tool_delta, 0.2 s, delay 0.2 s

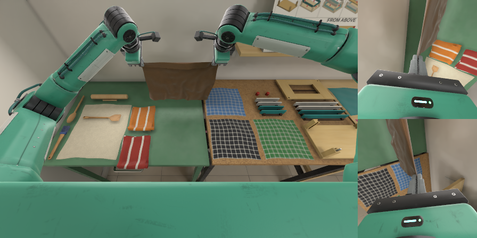R 157 352 549, 0 87 49, 1 -49 87, 3. L -166 355 548, 0 88 48, 0 48 -88, 3. Base. Head 0 55. Camera 1506, 0 82 57, 100 0 0

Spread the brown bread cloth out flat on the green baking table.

R492452532502500500501 L511547533499500500501 B500500500
